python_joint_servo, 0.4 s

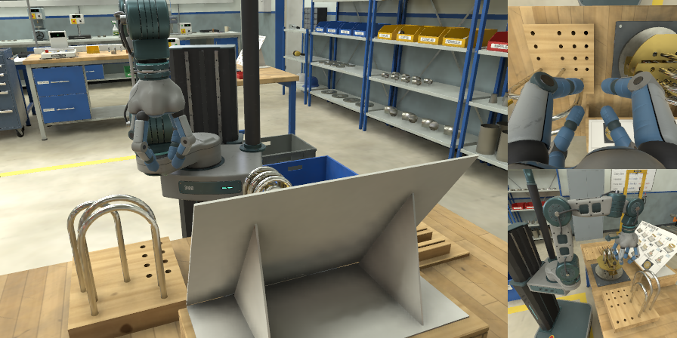R joints 34 -52 -6 104 -1 82 -47, 479 0 280, 1 0 -100, 40 92 1, 42, tips 0 -30 157, 31 0 157, 0 31 157, -31 0 157. Torso joints 578. Base. Camera 1240 204 561, -93 -3 -37, -2 100 -2
arm.servo_j([0.598, -0.914, -0.112, 1.810, -0.015, 1.435, -0.829])
arm.gripper.move(0.042)
arm.move_thumb(0.000, -0.030, 0.157)
arm.move_index(0.031, 0.000, 0.157)
arm.move_middle(0.000, 0.031, 0.157)
arm.move_ring(-0.031, 0.000, 0.157)
torso.move(0.578)
base.move(0.000, 0.000, 0.000)

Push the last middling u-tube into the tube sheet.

arm.servo_j([0.718, -0.753, 0.059, 1.648, -0.028, 1.402, -1.106])
arm.gripper.move(0.043)
